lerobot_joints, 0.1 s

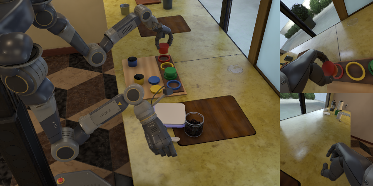R joints 16 15 -22 104 -31 -94 90, 501 -297 99, 41 5 -91, 9 -100 -1, 12, tips 17 28 106, 18 66 108, 6 43 75, -10 40 66, -21 39 59. L joints 14 40 7 73 -7 -75 2, 615 389 106, 0 0 -100, -91 -42 0, 50, tips 15 -13 124, 24 -78 125, 7 -79 125, -10 -43 56, -22 -41 51. Torso joints 703. Base. Camera 332 -929 887, 8 77 -63, 99 -14 -5
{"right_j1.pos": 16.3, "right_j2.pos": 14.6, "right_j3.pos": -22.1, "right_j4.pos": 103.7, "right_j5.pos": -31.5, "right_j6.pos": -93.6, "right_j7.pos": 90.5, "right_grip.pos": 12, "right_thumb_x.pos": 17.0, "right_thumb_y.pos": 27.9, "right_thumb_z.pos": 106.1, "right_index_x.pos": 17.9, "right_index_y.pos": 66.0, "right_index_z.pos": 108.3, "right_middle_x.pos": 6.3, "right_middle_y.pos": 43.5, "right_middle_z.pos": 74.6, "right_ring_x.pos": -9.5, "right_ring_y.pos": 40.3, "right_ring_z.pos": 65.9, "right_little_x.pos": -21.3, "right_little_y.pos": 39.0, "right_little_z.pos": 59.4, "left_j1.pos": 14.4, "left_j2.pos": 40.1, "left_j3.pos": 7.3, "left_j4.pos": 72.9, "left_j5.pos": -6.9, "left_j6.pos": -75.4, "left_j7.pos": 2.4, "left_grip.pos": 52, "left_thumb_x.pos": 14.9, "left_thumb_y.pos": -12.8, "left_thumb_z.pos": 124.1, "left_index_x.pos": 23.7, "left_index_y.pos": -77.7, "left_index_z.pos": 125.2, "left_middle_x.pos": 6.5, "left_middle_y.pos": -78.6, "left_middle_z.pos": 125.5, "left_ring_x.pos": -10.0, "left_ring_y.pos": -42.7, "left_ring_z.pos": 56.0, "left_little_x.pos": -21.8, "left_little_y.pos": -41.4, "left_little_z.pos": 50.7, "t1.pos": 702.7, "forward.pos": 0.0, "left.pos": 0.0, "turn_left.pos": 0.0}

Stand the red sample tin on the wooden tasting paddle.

{"right_j1.pos": 16.3, "right_j2.pos": 14.6, "right_j3.pos": -22.1, "right_j4.pos": 103.7, "right_j5.pos": -31.5, "right_j6.pos": -93.6, "right_j7.pos": 90.5, "right_grip.pos": 12, "right_thumb_x.pos": 17.4, "right_thumb_y.pos": 27.7, "right_thumb_z.pos": 106.2, "right_index_x.pos": 18.1, "right_index_y.pos": 65.4, "right_index_z.pos": 108.2, "right_middle_x.pos": 6.4, "right_middle_y.pos": 43.0, "right_middle_z.pos": 74.9, "right_ring_x.pos": -9.6, "right_ring_y.pos": 40.5, "right_ring_z.pos": 65.9, "right_little_x.pos": -20.7, "right_little_y.pos": 39.0, "right_little_z.pos": 59.0, "left_j1.pos": 14.2, "left_j2.pos": 39.5, "left_j3.pos": 7.3, "left_j4.pos": 72.6, "left_j5.pos": -7.0, "left_j6.pos": -74.6, "left_j7.pos": 2.7, "left_grip.pos": 36, "left_thumb_x.pos": 16.0, "left_thumb_y.pos": -34.5, "left_thumb_z.pos": 120.5, "left_index_x.pos": 22.4, "left_index_y.pos": -66.9, "left_index_z.pos": 123.4, "left_middle_x.pos": 6.4, "left_middle_y.pos": -67.0, "left_middle_z.pos": 122.5, "left_ring_x.pos": -10.5, "left_ring_y.pos": -42.5, "left_ring_z.pos": 55.9, "left_little_x.pos": -21.1, "left_little_y.pos": -40.6, "left_little_z.pos": 51.2, "t1.pos": 702.7, "forward.pos": 0.0, "left.pos": 0.0, "turn_left.pos": 0.0}
